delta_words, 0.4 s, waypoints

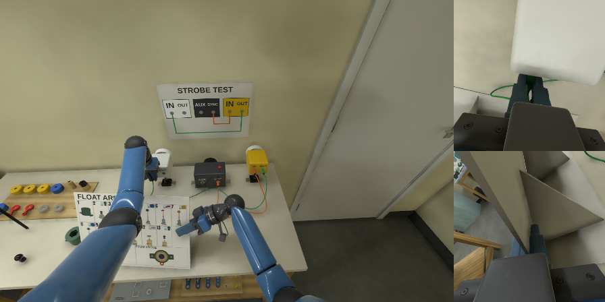R -170 693 330, -88 43 -21, 4 50 86, 7. L -344 693 584, 0 99 13, 100 0 5, 12. Base. Camera 841, 0 67 74, 100 0 0

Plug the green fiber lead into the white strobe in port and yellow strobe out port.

R right 0 tipaway 0 close 7 L up 1 away 5 tipaway 1 close 12 B500500500
